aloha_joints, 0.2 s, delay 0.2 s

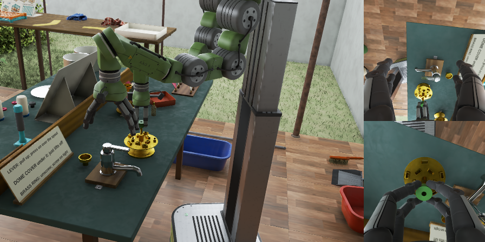R joints -43 8 25 78 121 146 75, 405 104 138, -1 -2 -100, 2 100 -2, 8, tips 19 -13 145, 18 11 145, -18 10 144, -18 -10 145. L joints 30 8 70 41 105 165 -121, 500 437 293, 0 0 -100, 96 -28 0, 126, tips 18 74 147, 18 -74 147, -18 -74 147, -18 74 147. Torso joints 815. Base. Camera 422 1431 796, -12 -89 -43, -99 11 6
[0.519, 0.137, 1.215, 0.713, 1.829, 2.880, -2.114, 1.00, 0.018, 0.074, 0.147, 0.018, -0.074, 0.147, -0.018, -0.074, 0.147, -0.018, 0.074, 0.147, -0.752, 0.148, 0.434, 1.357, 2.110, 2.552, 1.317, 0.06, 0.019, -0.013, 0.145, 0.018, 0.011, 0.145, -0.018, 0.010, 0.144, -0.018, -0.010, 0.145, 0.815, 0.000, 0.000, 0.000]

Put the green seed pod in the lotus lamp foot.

[0.519, 0.137, 1.214, 0.713, 1.829, 2.880, -2.114, 1.00, 0.018, 0.074, 0.147, 0.018, -0.074, 0.147, -0.018, -0.074, 0.147, -0.018, 0.074, 0.147, -0.752, 0.159, 0.394, 1.361, 2.153, 2.497, 1.359, 0.00, 0.018, -0.002, 0.140, 0.020, -0.005, 0.137, -0.016, -0.002, 0.139, -0.016, 0.003, 0.139, 0.815, 0.000, 0.000, 0.000]
